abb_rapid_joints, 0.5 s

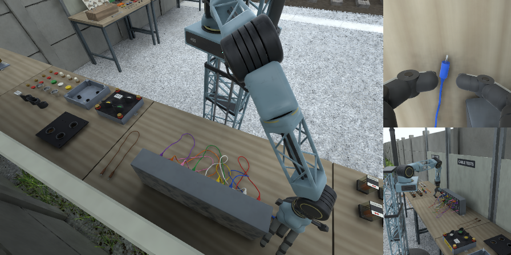R joints -44 82 31 70 128 -41 -96, 432 691 41, 1 1 -100, 99 14 1, 23, tips 0 -24 158, 30 124 158, 0 22 160, -30 125 157. Torso joints 822. Camera 780 546 855, -43 -46 -78, -70 71 -3
MoveAbsJ [-43.9,82.0,31.3,70.2,128.4,-41.0,-96.1], vmax, fine, tool0;
g_MoveTo 22.6;
Set_thumb [0.0,-23.9,157.8];
Set_index [30.3,124.2,157.5];
Set_middle [0.0,22.0,160.0];
Set_ring [-30.3,124.7,157.0];
Set_torso [822.3];

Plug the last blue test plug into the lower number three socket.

MoveAbsJ [-43.6,82.4,31.5,70.4,127.7,-40.9,-96.6], vmax, fine, tool0;
g_MoveTo 23.1;
Set_thumb [0.0,-24.4,157.5];
Set_index [30.3,124.3,156.6];
Set_middle [0.0,22.1,159.9];
Set_ring [-30.3,124.6,157.1];
